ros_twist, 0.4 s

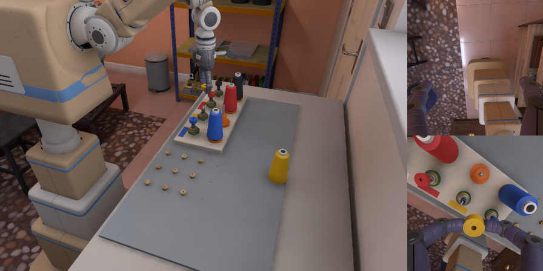R 227 -465 1027, 0 0 -100, -85 -52 0, 21, tips 0 -21 130, 0 17 130. L 454 133 1057, 0 0 -100, 0 -100 0, 126, tips 0 75 146, 0 -74 147. Base. Camera -581 -748 1480, 75 27 -60, 34 -94 0

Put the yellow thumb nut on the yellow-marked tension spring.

right_twist: {linear: {x: 0.053, y: 0.037, z: -0.139}, angular: {x: 0.00, y: 0.01, z: 0.54}}
right_gripper: {position: 0.006}
right_thumb: {thumb_x: 0.000, thumb_y: 0.000, thumb_z: 0.000}
right_index: {index_x: 0.000, index_y: 0.000, index_z: 0.000}
left_twist: {linear: {x: 0.000, y: 0.000, z: 0.000}, angular: {x: 0.00, y: 0.00, z: 0.00}}
left_gripper: {position: 0.126}
left_thumb: {thumb_x: 0.000, thumb_y: 0.000, thumb_z: 0.000}
left_index: {index_x: 0.000, index_y: 0.000, index_z: 0.000}
cmd_vel: {linear: {x: 0.000, y: 0.000}, angular: {z: 0.000}}
